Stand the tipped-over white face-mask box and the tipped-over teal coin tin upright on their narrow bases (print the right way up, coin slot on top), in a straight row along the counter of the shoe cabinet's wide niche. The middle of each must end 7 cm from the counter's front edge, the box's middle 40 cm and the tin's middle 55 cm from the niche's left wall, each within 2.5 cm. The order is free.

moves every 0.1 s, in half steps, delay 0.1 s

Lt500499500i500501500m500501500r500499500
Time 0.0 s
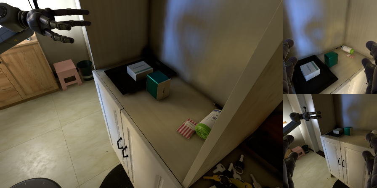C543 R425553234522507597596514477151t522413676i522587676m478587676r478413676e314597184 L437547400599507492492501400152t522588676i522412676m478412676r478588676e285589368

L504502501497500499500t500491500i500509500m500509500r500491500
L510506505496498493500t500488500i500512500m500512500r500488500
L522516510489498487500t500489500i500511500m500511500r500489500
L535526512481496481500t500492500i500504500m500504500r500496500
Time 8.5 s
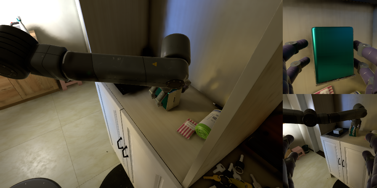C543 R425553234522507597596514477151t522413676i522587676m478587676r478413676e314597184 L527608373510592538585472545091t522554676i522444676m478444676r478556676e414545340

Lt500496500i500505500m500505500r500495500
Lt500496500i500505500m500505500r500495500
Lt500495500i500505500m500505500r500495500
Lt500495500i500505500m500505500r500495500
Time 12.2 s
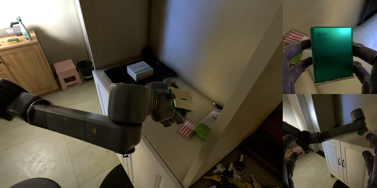C543 R425553234522507597596514477151t522413676i522587676m478587676r478413676e314596184 L526594345554559560472445579067t522540675i522454676m478454676r478539675e391582334

L479510473494484468500
L477510474494484468500
L477514474494484466500
L475518472494484466500
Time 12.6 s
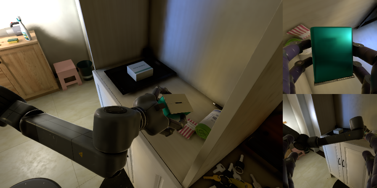C543 R425553234522507597596514477151t522413676i522587676m478587676r478413676e314596184 L522596339559547565449459576067t522540675i522454676m478454676r478539675e385587333

L473520473494484466500
L474520477494484466500
L474522479495486470500
L477518480496490474500
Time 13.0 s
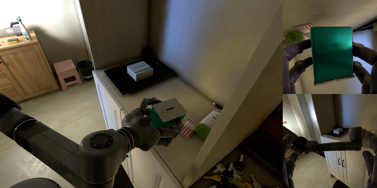C543 R425553234522507597596514477151t522413676i522587676m478587676r478413676e314596184 L516600334562535570432479570067t522540675i522454676m478454676r478539675e380591332

L483512486496494482500
L491506492499496490500
L497502497
hold
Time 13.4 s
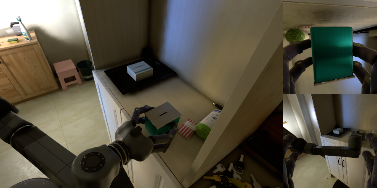C543 R425553234522507597596514477151t522413676i522587676m478587676r478413676e314596184 L513603331562528573426491566067t522540675i522454676m478454676r478539675e377592331

hold
hold
L498496501499500498500
L498502501
L498512501
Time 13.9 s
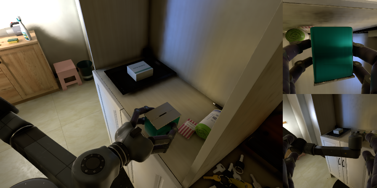C543 R425553234522507597596514477151t522413676i522587676m478587676r478413676e314596184 L513604331562528573426492566067t522540675i522454676m478454676r478539675e377592331

L496520501
L496524501
L496522501
L498514501
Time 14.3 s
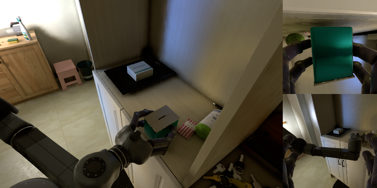C543 R425553234522507597596514477151t522413676i522587676m478587676r478413676e314596184 L512609331562528573426492566067t522540675i522454676m478454676r478539675e377593331

L500506500
hold
hold
L497498499
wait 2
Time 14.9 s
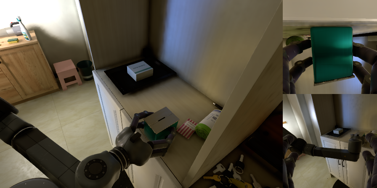C543 R425553234522507597596514477151t522413676i522587676m478587676r478413676e314596184 L512610331562528573426491566067t522540675i522454676m478454676r478539675e377593331

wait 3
Lt500490498i500519497m500519497r500483497
Lt500501500i500501500m500501500r500499500
Lt500502500i500499500m500499500r500501500
Lt500502500i500497500m500497500r500502500
Lt500503500i500497500m500497500r500503500
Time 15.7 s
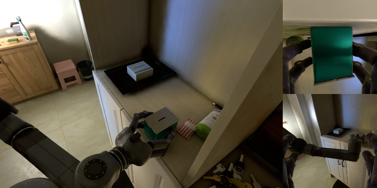C543 R425553234522507597596514477151t522413676i522587676m478587676r478413676e314596184 L512610331562528573426492566071t522542675i522452676m478452676r478541676e377593331

L498500501t500509500i500493500m500492500r500510500
Lt500510501i500492500r500513500
Li500496500m500497500r500509500
Lt500504500i500501500
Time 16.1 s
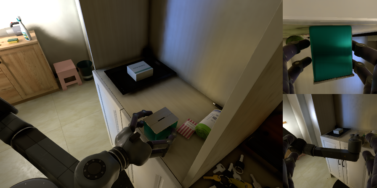C543 R425553234522507597596514477151t522413676i522587676m478587676r478413676e314596184 L512610331562528573426492566084t522549675i522446676m478446676r478550676e377593331

Lt500502500i500502500
L497494499m500501500
L494482494
L489460487
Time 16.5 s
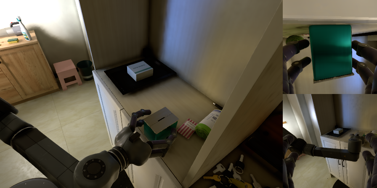C543 R425553234522507597596514477151t522413676i522587676m478587676r478413676e314596184 L512609331562528573426492566089t522554676i522446676m478446676r478553676e376593331

L483436478
L477416474
L471404469
L473404469500498500500
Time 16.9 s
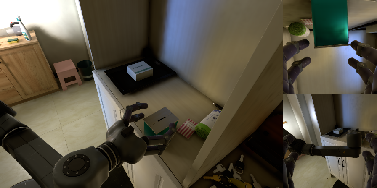C543 R425553234522507597596514477151t522413676i522587676m478587676r478413676e314596184 L507594326562528573426492567089t522554676i522446676m478446676r478553676e375594330

L478414471
L483434480
L489456487
L494476494
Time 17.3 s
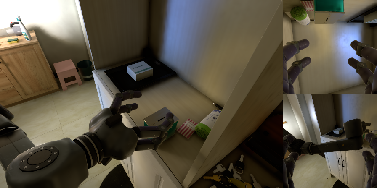C543 R425553234522507597596514477151t522413676i522587676m478587676r478413676e314596184 L503577320562528573426492566089t522554676i522446676m478446676r478553676e376592326

hold
L500498500
L500500500
hold
hold
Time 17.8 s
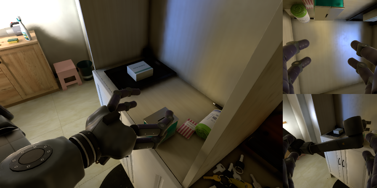C543 R425553234522507597596514477151t522413676i522587676m478587676r478413676e314596184 L502575319562528573425492566089t522554676i522446676m478446676r478553676e377592325

L506502513501504502500t500504500i500496500m500496500r500505500
L513506529499510504500t500513500i500488500m500488500r500513500
L522510556501520508500t500520500i500480500m500480500r500521500
L530512576502528512500t500525500i500475500m500475500r500525500
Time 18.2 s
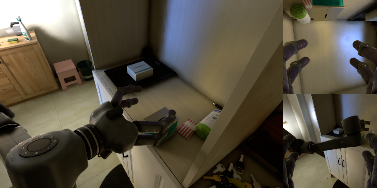C543 R425553233522507597596514477151t522413676i522587676m478587676r478413676e314596184 L505576323565529570429490570104t522562676i522439676m478439676r478561676e376593327

L535516590502532514500t500518501i500477500m500477500r500523500
L536516594503534516500t500511501
L535514592503534516500t500507500
L533512590501534516500t500506499i500499500m500499500
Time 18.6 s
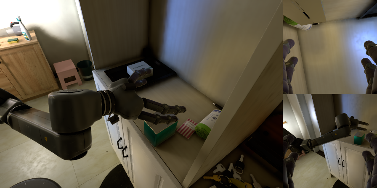C543 R425553234522507597596514477151t522413676i522587676m478587676r478413676e314596184 L513580343576536553450481584152t522585677i522413676m478413676r478587676e372596342

L527514586502532518500t500502499
L524512583502530518500
L520510577502528518500
L517510572502528520500
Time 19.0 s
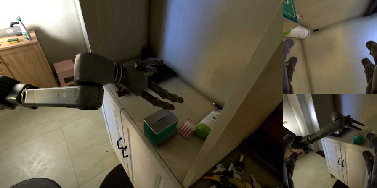C543 R425553234522507597596514477151t522413676i522587676m478587676r478413676e314596184 L519583361581546535474474593152t522588676i522413676m478413676r478588676e370595358

L512512570502526520500
L509510568500526521500
L505512568501526523500
L500512567501526523500
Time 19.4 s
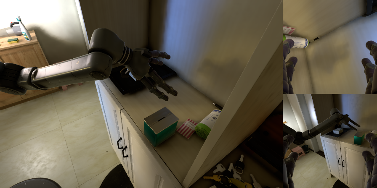C543 R425553234522507597596514477151t522413676i522587676m478587676r478413676e314596184 L522586376579558520498470596152t522588676i522413676m478413676r478588676e371590371

L496512568502526525500
L494512569502528527500
L489514571500528527500
L484512570500528525500
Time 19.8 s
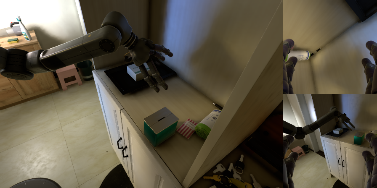C543 R425553234522507597596514477151t522413676i522587676m478587676r478413676e314596184 L521590390569572505524471593152t522588676i522413676m478413676r478588676e374581384

L480512569500528525500e520456531
L476512569500528527500e524456524
L469512568500528527500
L465512570502528525500
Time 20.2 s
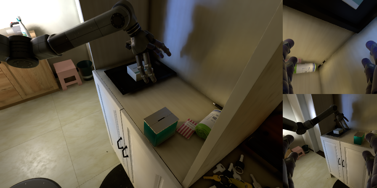C543 R425553234522507597596514477151t522413676i522587676m478587676r478413676e314596184 L516593405553584492548478585152t522588676i522413676m478413676r478588676e378571392

L458514572501528523500
L451514572499528523500
L448514573499530523500
L446514569500530521500
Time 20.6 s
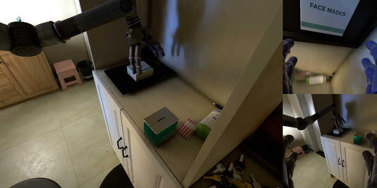C543 R425553234522507597596514477151t522413676i522587676m478587676r478413676e314597184 L505597421535592482569488571152t522588676i522413676m478413676r478588676e382560397

L448514561501524516500
L455512550502520514500
L467508536501514510500
L479504521500508506500
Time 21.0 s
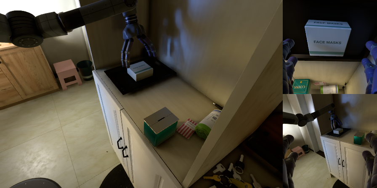C543 R425553234522507597596514477151t522413676i522587676m478587676r478413676e314597184 L495600432521595477581496558152t522588676i522413676m478413676r478588676e385551400

L490502509501504504500
hold
hold
hold
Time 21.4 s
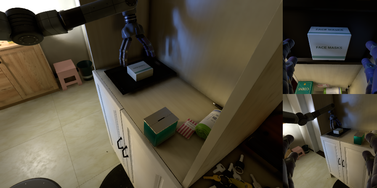C543 R425553234522507597596514477151t522413676i522587676m478587676r478413676e314597184 L492601435517596476584499555152t522588676i522413676m478413676r478588676e386549400

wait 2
L502500499
hold
L500500500
hold
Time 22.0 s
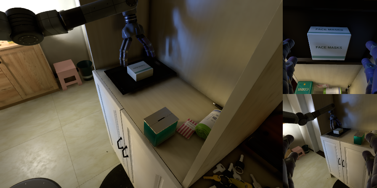C543 R425553234522507597596514477151t522413676i522587676m478587676r478413676e314597184 L493601435517596477583499555152t522588676i522413676m478413676r478588676e386549399

L500500500
L500502500t500496500i500504500m500504500r500496500
L501512497t500488500i500512500m500512500r500488500
L500524494t500488500
L503540491498500501500t500493500i500503500m500503500r500497500
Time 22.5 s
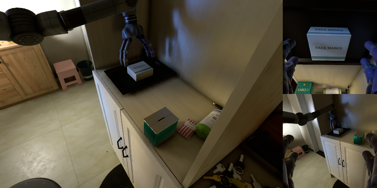C543 R425553234522507597596514477151t522413676i522587676m478587676r478413676e314597184 L493602435517596477583499555146t522583676i522418677m478418677r478583677e387549399

L506550492t500497501i500507502m500507502r500493502
L506548492t500504500i500502500m500502500r500498500
L505538494t500500499i500502499r500497499
L503526495t500498499i500500498m500500498r500500498
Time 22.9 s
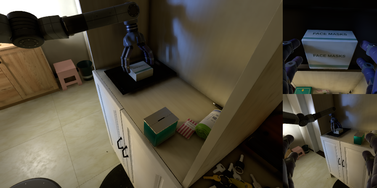C543 R425553234522507597596514477151t522413676i522587676m478587676r478413676e314597184 L494612433517596476583500555130t522576677i522426678m478426678r478574677e388552397

L501514497499500498500t500491501i500510501m500510501r500490501
Lt500498500i500500499m500500499r500500499
L498500501r500501500
Li500495499m500495499
